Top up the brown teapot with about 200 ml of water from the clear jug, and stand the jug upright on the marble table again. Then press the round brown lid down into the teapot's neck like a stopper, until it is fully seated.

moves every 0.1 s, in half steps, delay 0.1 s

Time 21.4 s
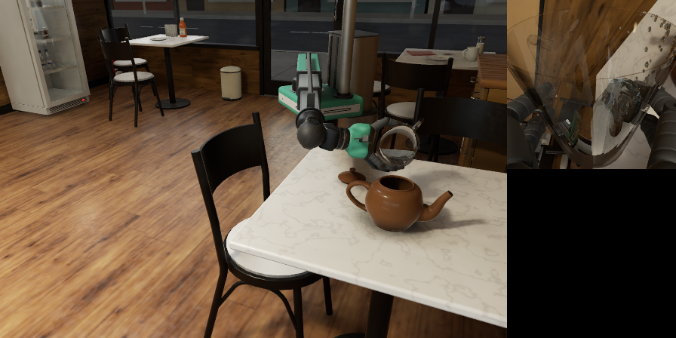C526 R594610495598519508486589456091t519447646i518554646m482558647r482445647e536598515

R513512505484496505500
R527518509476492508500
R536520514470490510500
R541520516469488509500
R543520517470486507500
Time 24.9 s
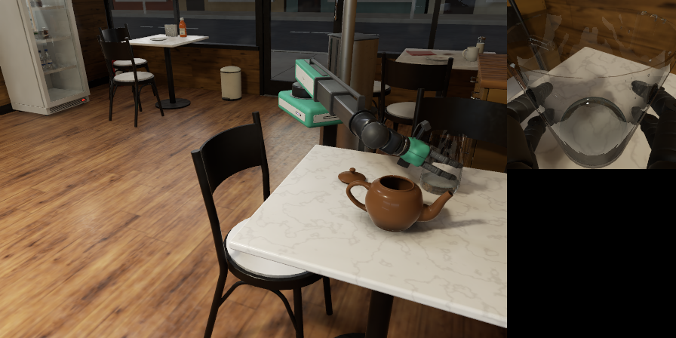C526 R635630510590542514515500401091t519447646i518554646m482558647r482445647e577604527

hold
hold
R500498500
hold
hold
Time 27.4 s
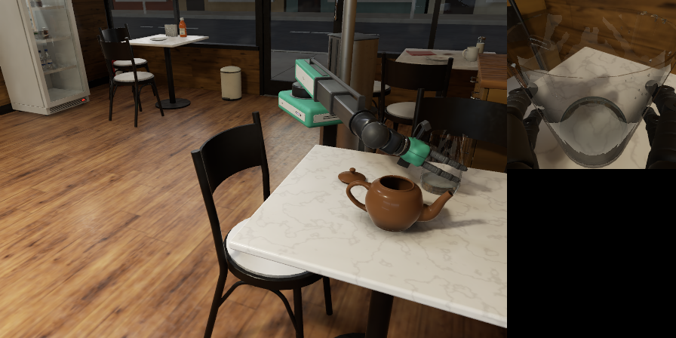C526 R635630510590542514515500401126t519428647i518572646m482572647r482428647e577604527

hold
R500498500
R500490500e500492500
R500478500e500478500
R500464500e500466500
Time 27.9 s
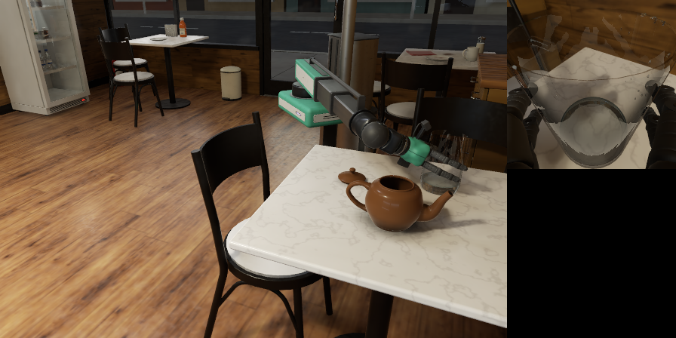C526 R635629510590542514515500401126t519428647i518572646m482572647r482428647e577603527

R500452500e498458499
R500442500e496456500
R500446500e496456500
R500450500e498458499
R500450500e498458499
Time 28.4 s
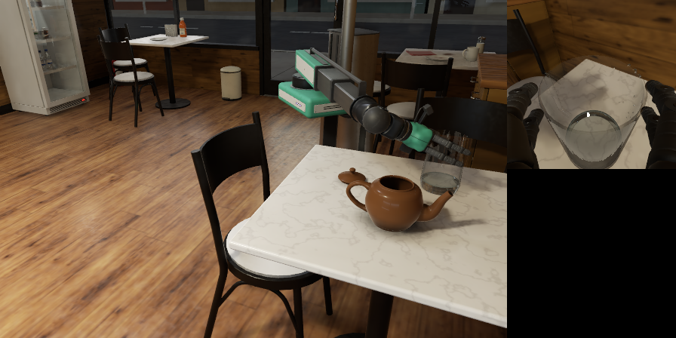C526 R635617510590541514515500401126t519428647i518572646m482572647r482428647e577592527

R500450500e498458499
R500452500e500458500
R500452500e500458500
R500452500e500458500
R500458500e500458500
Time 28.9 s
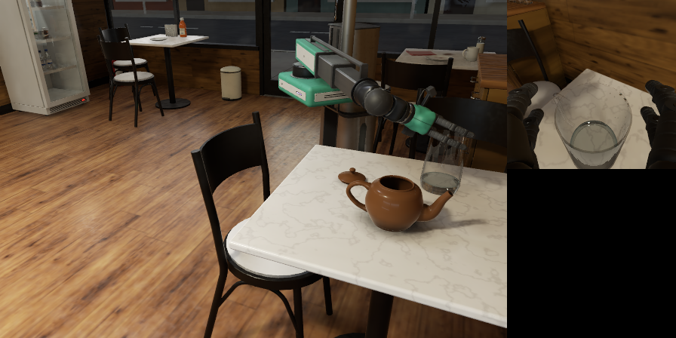C526 R635604510590541514515500401126t519428647i518572646m482572647r482428647e577579527

R500472500e502466501
R500488500
hold
hold
hold
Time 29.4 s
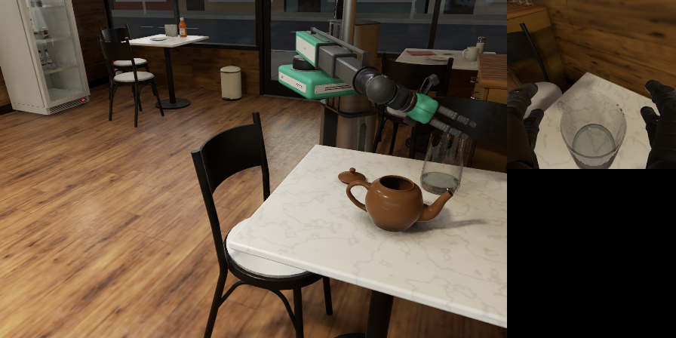C526 R635598510590542514515500401126t519428647i518572646m482572647r482428647e577572527

hold
R496500500t500501500i500499500m500499500
R473508500494498504500t500510500i500490500m500491500r500509500
R447520498486494511500t500512500i500487500m500488500r500512500
R421538501473486518500t500511500i500488500m500489500r500511500
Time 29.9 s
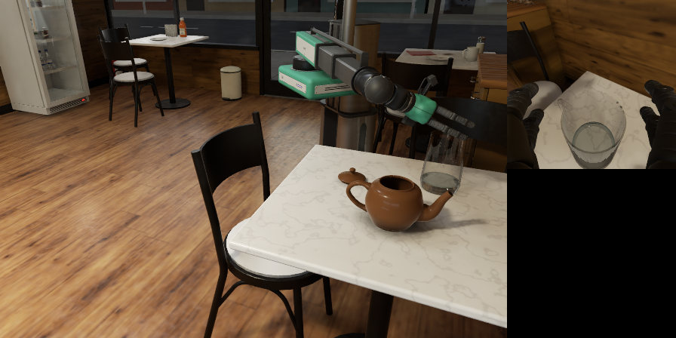C526 R632599510589543513516498401122t519431647i518569647m482569647r482430647e575573527

R406554504462480526500t500507500i500488500m500489500r500510500
R407560507461476529500t500505500i500488500m500489500r500511500
R419560510461474529500t500504500i500488500m500489500r500511500
R428558511462472530500t500505500i500488500m500489500r500510500
R433552513463468533500t500507500i500488500m500489500r500511500
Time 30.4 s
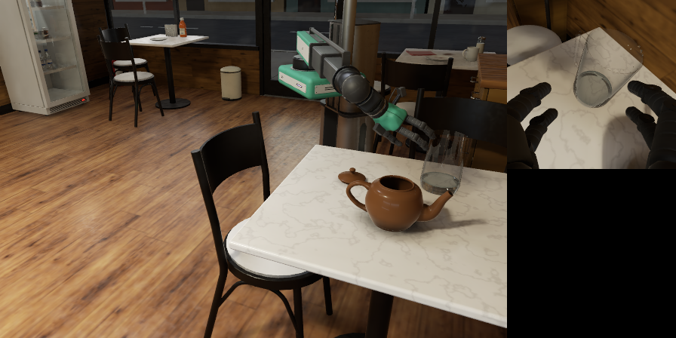C526 R609613511574566511537473411089t519445647i518549647m482551647r482449647e563572530

R442546513466466532500t500508500i500488500m500489500r500511500
R445544515469464534500t500509500i500488500m500488500r500511500
R450542515472462533500t500509500i500488500m500488500r500512500
R456536516475462532500t500509500i500490500m500488500r500512500
R458530517477460533500t500511500i500495500m500494500r500507500
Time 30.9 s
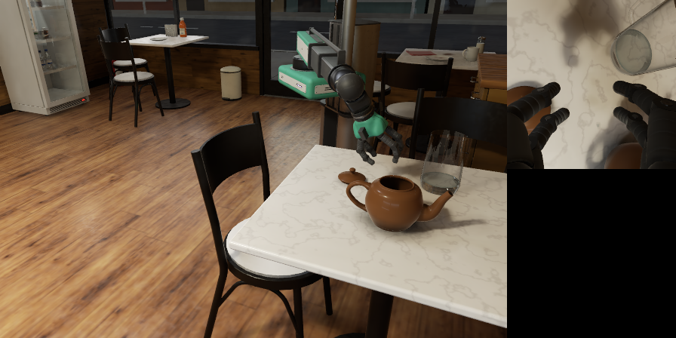C526 R591626515548588507572465440059t519457647i518532647m482534647r482464647e562572536

R459526520480458535500t500512500i500496500m500494500r500506500
R459520520483458534500t500512500i500498500
R460514518486458533500t500505499i500490498m500489498r500512498
R465510516491462531500t500503500i500499500m500499500r500502500
R473506513494470526500t500502500i500501500
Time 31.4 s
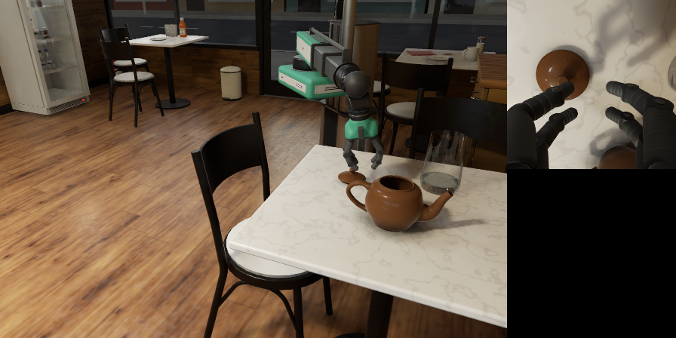C526 R579633520516599502597484480035t519473647i518524646m482524647r482475647e567572544

R479504510495478518500r500496500
R486502506498484513500
R494500504498492508500m500501500
hold
R502500501500500500500
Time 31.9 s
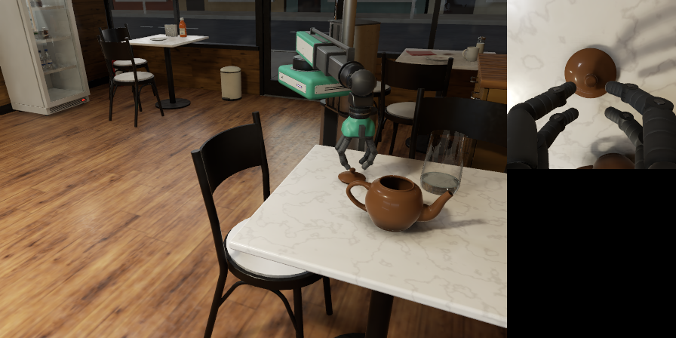C526 R573634522500600500600500500034t519475647i518525646m482525647r482475646e571572547

hold
hold
R500500500
hold
hold
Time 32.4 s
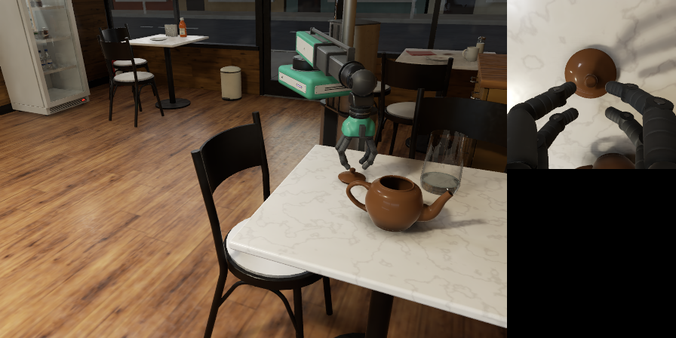C526 R573634522500600500600500500034t519475647i518525646m482525647r482475646e572572548

hold
hold
hold
hold
R500502500
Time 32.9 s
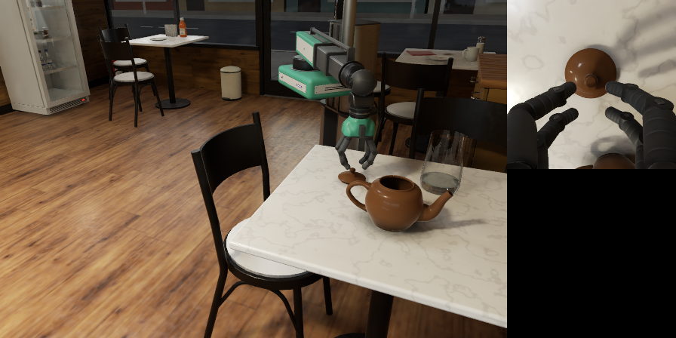C526 R573634522500600500600500500034t519475647i518525646m482525647r482475646e571572547

R500504500
R500504500
R500506500
R500506500
R500508500
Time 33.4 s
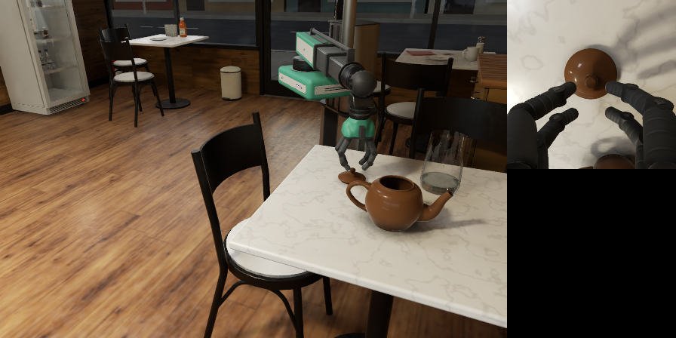C526 R573635522500600500600500500034t519475647i518525646m482525647r482475646e571573547

R500508500
R500510500
R500510500
R500510500
R500510500
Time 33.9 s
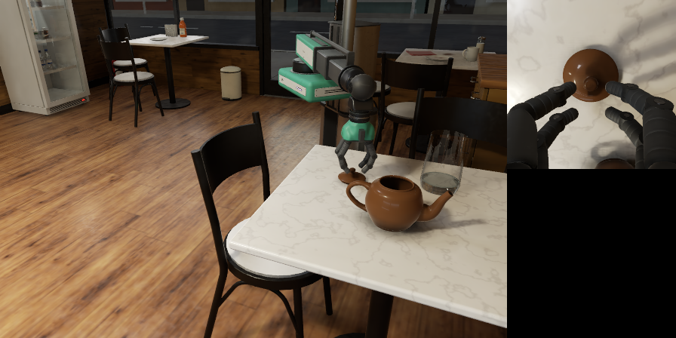C526 R573637522500600500600500500034t519475647i518525646m482525647r482475646e571576547

R500508500
R500508500
R500508500
R500508500
R500508500
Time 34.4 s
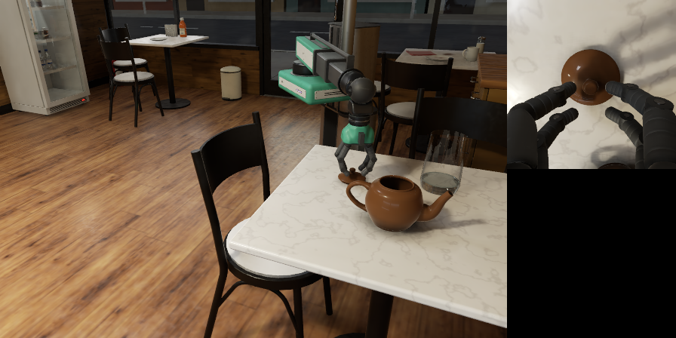C526 R573640522500600500600500500034t519475647i518525646m482525647r482475646e571578548

R500506500
R500504500
R500502500
R500502500
hold
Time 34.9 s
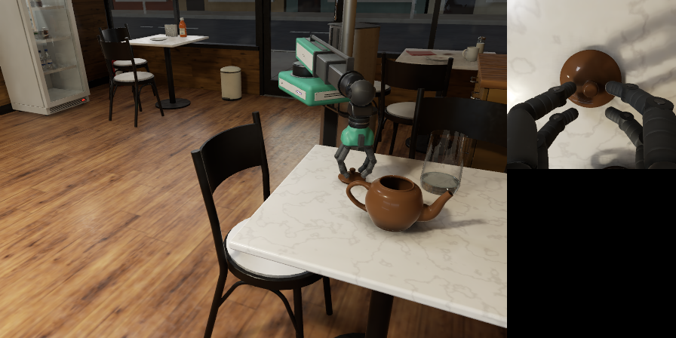C526 R573641522500600500600500500034t519475647i518525646m482525647r482475646e571580548

hold
hold
hold
hold
hold
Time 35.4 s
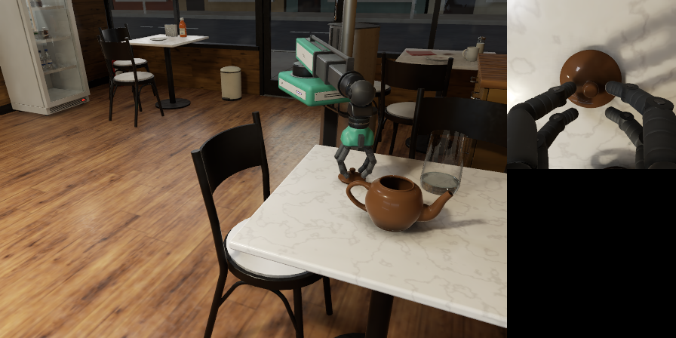C526 R573641522500600500600500500034t519475647i518525646m482525647r482475646e571580548

hold
hold
hold
hold
hold
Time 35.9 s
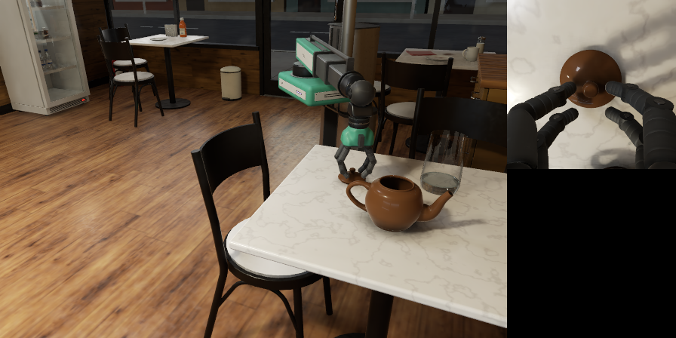C526 R573641522500600500600500500034t519475647i518525646m482525647r482475646e571580548

hold
hold
hold
hold
hold
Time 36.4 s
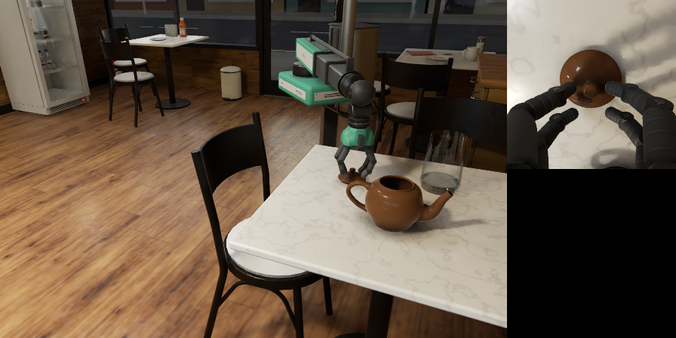C526 R573641522500600500600500500034t519475647i518525646m482525647r482475646e571580548

R501500498t500505500i500496500m500494500r500505500
hold
R499500497t500505500i500496500
Rt500505500i500496500m500494500r500505500
R500500500t500505500i500496500m500494500r500504500
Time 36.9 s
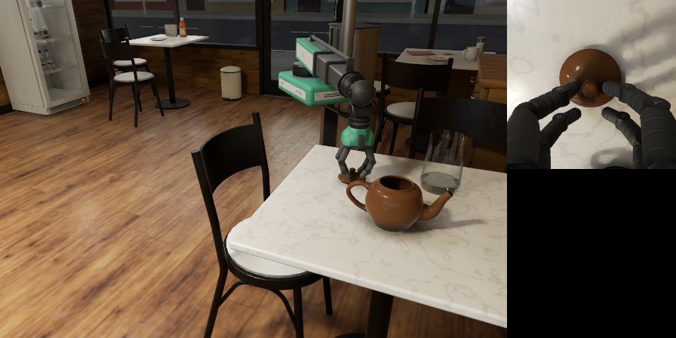C526 R573641522500600500600500500025t519480647i518521646m482520647r482479646e571580547

Rt500505500i500496500m500494500r500505500
Rt500506500i500496500m500494500r500505500
Rt500501500i500501500m500494500r500505500
Rm500494500r500505500
Rt500499499m500494500r500505500
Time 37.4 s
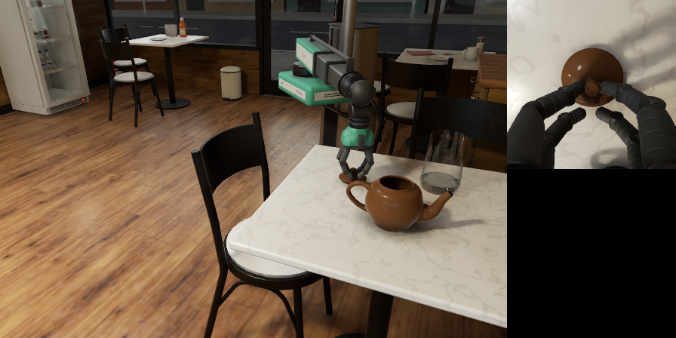C526 R573641522500600500600500500017t519485647i518519647m482512647r482486646e571580547

Ri500499500m500494499r500505500
Rr500505500
Rr500505500
Rr500505500
Rt500509497i500488496m500488495r500512495
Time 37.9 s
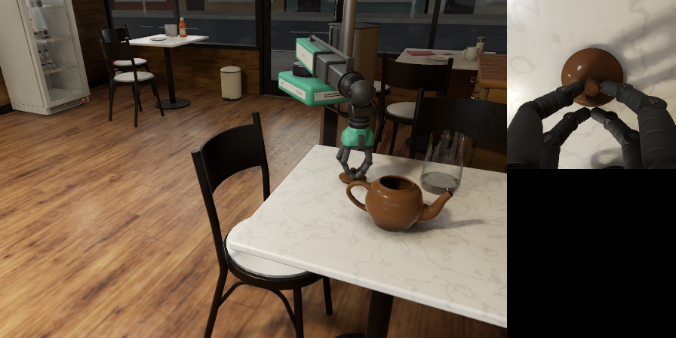C526 R573641522500600500600500500019t519484647i518519647m482505647r482492647e571580547

Rt500517493i500476490m500476487r500523487
Rt500523489i500468483m500468479r500530479
Rt500521489r500530480
Rt500521489
Ri500469484m500469480
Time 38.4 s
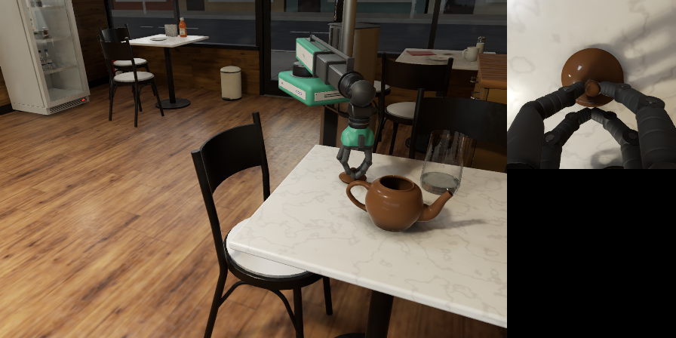C526 R573641522500600500600500500013t519487646i518516646m482504646r482494646e571580547

hold
R500498500
R500490500e501490498
R500478500e501478498
R500464500e501466498
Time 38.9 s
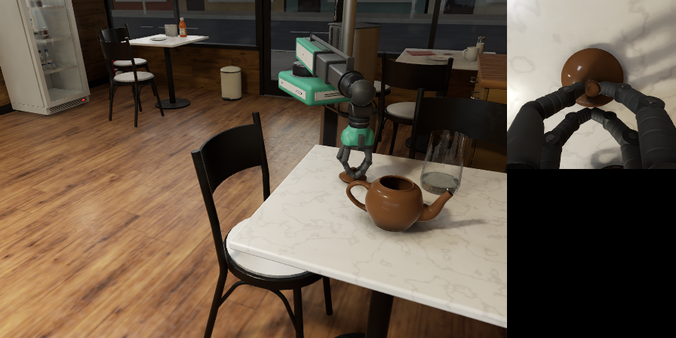C526 R573641522500600500600500500013t519487646i518516646m482504646r482494646e571579547

R500450500e501458498
R500442500e501456498
R500442500e501456498
R500444500e501458498
R500444500e501458498
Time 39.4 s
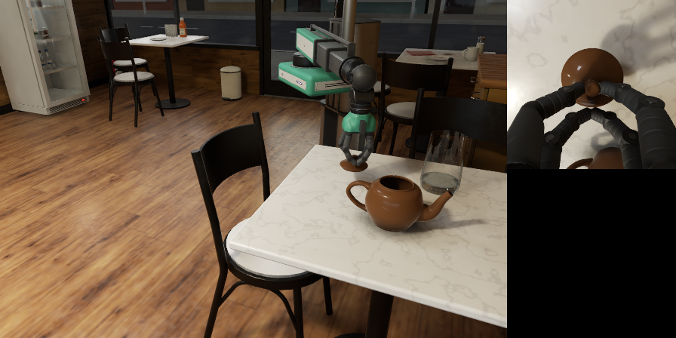C526 R573629522500600500600500500013t519487646i518516646m482504646r482494646e571568547

R500444500e501458498
R500442500e501458498
R500442500e501458498
R500444500e501458498
R500448500e501458498
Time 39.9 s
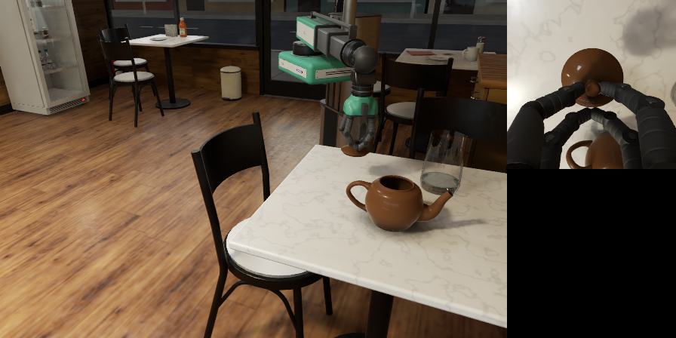C526 R573617522500600500600500500013t519487646i518516646m482504646r482494646e571555547

R500458500e501458498
R500474500e501476498
hold
hold
R500502500
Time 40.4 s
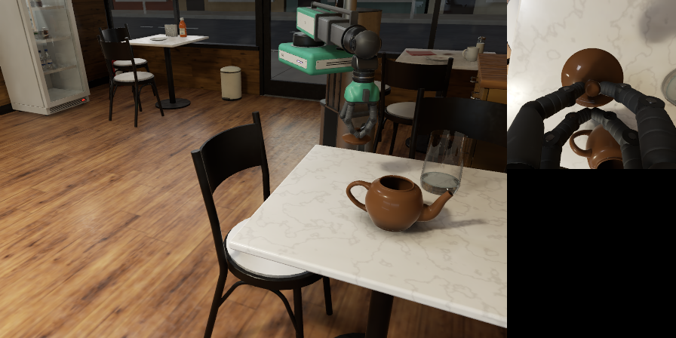C526 R573608522500600500600500500013t519487646i518516646m482504646r482494646e571547547

hold
hold
R502500496
R504500479
R506500456502498501500
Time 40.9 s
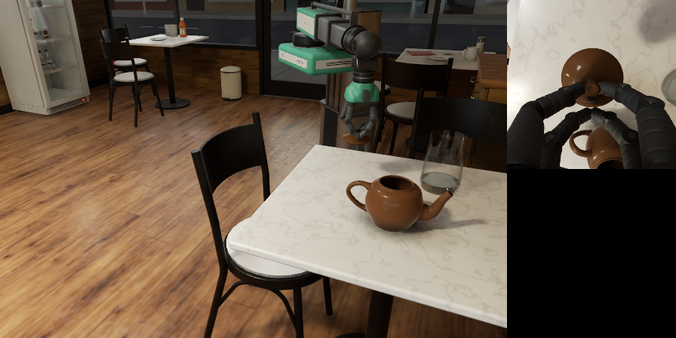C526 R573608522500600500600500500013t519487646i518516646m482504646r482494646e572547547

R512502428
R515500407
R517500399
R517500399
R517500399
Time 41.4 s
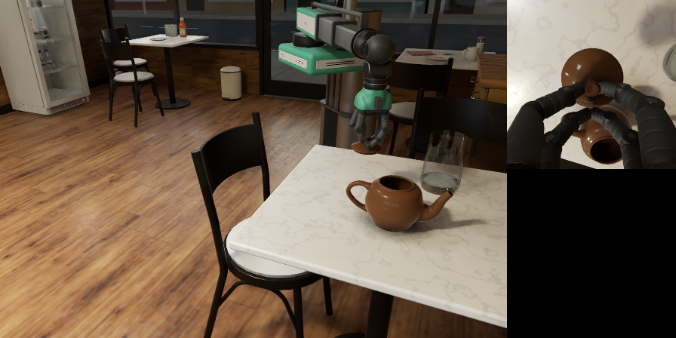C526 R577608501500600501600500500013t519487646i518516646m482504646r482494646e575547526

R517500399
R516500401
R516500403
R512500414
R511500429
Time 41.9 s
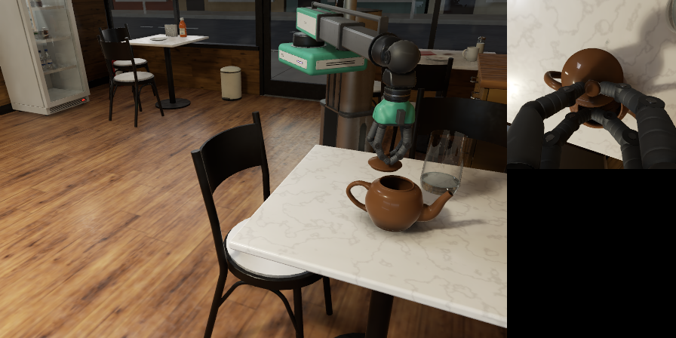C526 R581609473500600501600500500013t519487646i518516646m482504646r482494646e580547498

R508500448
R506500465
R505500482
hold
hold
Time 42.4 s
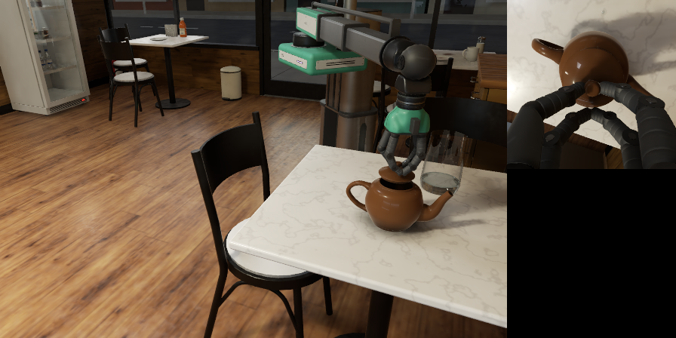C526 R584609460500600501600500500013t519487646i518516646m482504646r482494646e582547485

hold
hold
R500502500
hold
R500504500
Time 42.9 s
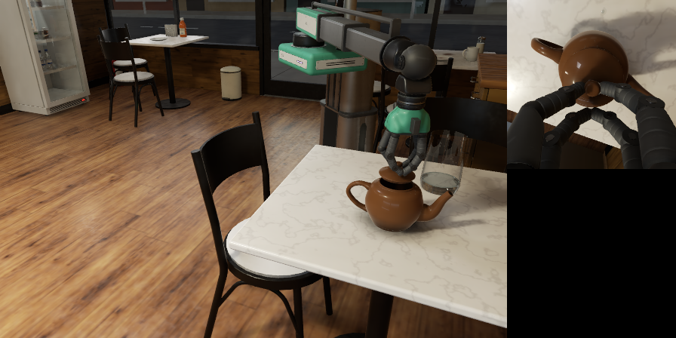C526 R584609460500600500600500500013t519487646i518516646m482504646r482494646e582547485

R500504500
R500506500
R500506500
R500506500
R500506500
